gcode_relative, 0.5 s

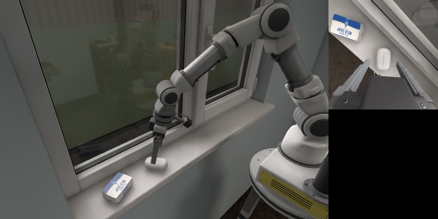R 358 406 73, 13 11 -98, 62 -78 0, 80. Camera -81 728 553, 68 -55 -49, -64 -77 -1

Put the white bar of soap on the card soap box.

G91 G1 X3.4 Y0.5 Z-42.7 A-0.2 B0.1 C-0.5 S80.0
